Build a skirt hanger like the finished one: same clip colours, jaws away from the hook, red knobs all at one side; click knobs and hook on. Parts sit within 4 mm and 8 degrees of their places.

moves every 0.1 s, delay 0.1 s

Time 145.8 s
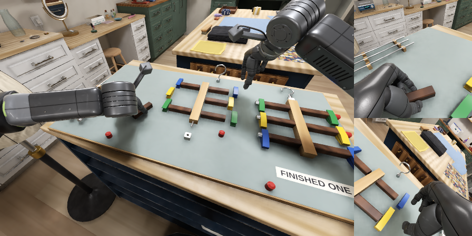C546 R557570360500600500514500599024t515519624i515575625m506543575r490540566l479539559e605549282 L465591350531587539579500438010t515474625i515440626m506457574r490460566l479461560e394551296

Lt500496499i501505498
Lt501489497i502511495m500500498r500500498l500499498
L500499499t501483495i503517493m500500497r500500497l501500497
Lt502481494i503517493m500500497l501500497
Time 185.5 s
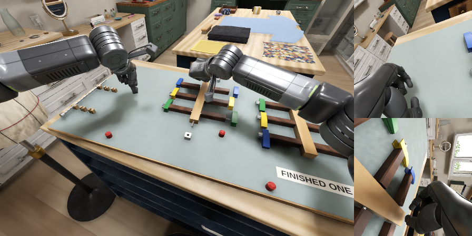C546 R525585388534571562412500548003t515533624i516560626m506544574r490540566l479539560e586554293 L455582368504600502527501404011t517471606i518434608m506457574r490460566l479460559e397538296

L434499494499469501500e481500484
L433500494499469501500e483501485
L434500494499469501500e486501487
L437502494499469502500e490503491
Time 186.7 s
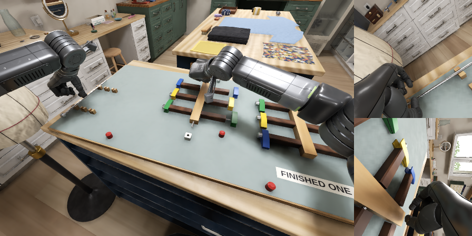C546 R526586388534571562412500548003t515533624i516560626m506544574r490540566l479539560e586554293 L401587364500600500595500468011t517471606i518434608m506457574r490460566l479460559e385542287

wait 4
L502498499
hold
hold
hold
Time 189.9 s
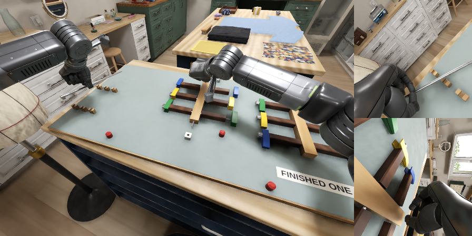C546 R526585388534570562412500548003t515533624i516560626m506544574r490540566l479539560e586554293 L412582373499600498579499438000t517461605i519448608m506456563r490459557l478459551e389539290

L554500538501537501500m500499500r500499499e526500521
L554502539501537500500e530502523
L554504538501538500500e532505523
L553508537501537500500e534510522
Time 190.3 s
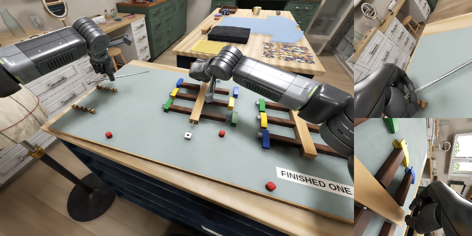C546 R526585388534570562412500548003t515533624i516560626m506544574r490540566l479539560e586554293 L433583389498600498540499408000t517461605i519448608m506455563r490458556l478458551e399539298

L550511535501535500500e538513523
L544513532501532500500e539514520
L537514526501529500500e538517518
L528515519501523500500
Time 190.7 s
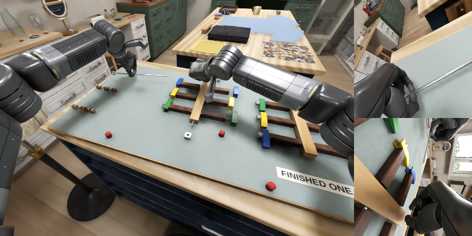C546 R525585388534571562412500548003t515533624i516560626m506544574r490540566l479539560e586554292 L451587402497600499495499400000t517461605i519448608m506455563r490458556l478458551e413543306

L518516511501518500500
L509513505501511500500
L503506501
hold
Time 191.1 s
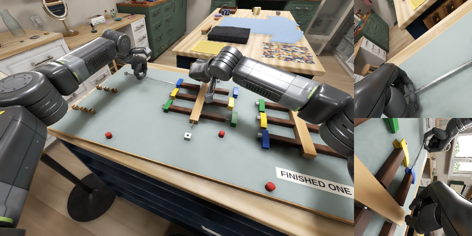C546 R525586388534571562412500548003t515533624i516560626m506544574r490540566l479539560e586554292 L457593407497600500473500404000t517461605i519448608m506455563r490458556l478458551e422549310

L501498499501500500500
hold
hold
hold
hold
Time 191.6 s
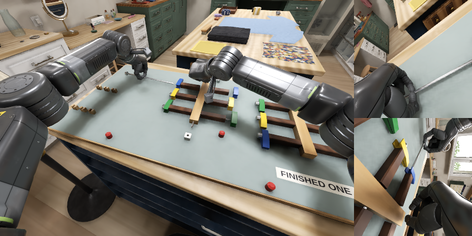C546 R525586388534571562412500548003t515533624i516560626m506544574r490540566l479539560e586554292 L457594407497600501473501404000t517461605i519448608m506455563r490458556l478458551e422549310

L500498497
hold
L500498497t505476483r500499500
hold
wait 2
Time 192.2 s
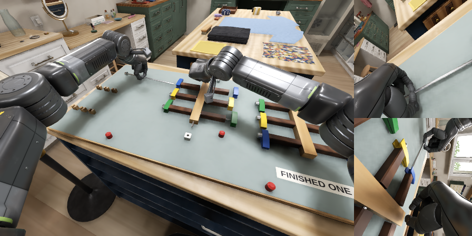C546 R525586388534570562412500548003t515533624i516560626m506544574r490540566l479539560e586554292 L457594407497600501473500404000t517461605i519448608m506455563r490457556l478458551e421549310

L501501498499499498500
L502503498498497496500
L503503497i507524477
L505500497
hold
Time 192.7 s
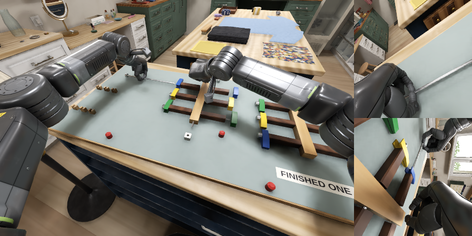C546 R525586388534571562412500548003t515533624i516560626m506544574r490540566l479539560e586554292 L458595406501600499476499403000t517461605i519448608m506455563r490457556l478458551e421550310

L502498498
hold
hold
L502498498
L504498498501499500500
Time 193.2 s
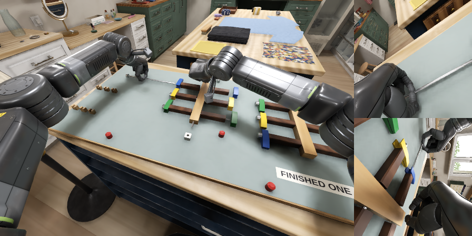C546 R525586388534570562412500548003t515533624i516560626m506544574r490540566l479539560e586554292 L458595406501600499476500403000t517461605i519448608m506455563r490457556l478458551e421550310

L506498497
L506498496
L506498496
L506499497
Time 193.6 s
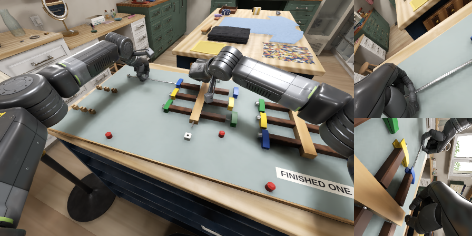C546 R525586388534570562412500548003t515533624i516560626m506544574r490540566l479539560e586554292 L460595406501600500476500403000t517461605i519448608m506455563r490457556l478458551e421550310

hold
L502499498
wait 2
L503497496
L506497494
